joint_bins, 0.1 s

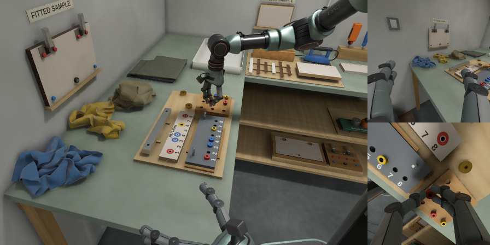R joints -5 48 90 48 -85 61, 398 -497 86, 1 0 -100, 49 -87 0, 8, tips 0 -13 145, 12 12 146, -12 13 146. L joints 5 7 86 91 -51 2, 593 102 229, 63 -77 -7, -77 -63 -5, 126, tips 0 75 145, 12 -74 147, -12 -74 147. Torso joints 855. Base. Camera 627 369 635, -10 -79 -60, -99 11 3

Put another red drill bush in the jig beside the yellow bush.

126 121 136 121 124 133 0 128 128 128 128 128 128 128 128 128 128 128 128 128 128 128 255 128 128 128 128 128 128 128 128 128 128 128 128 128
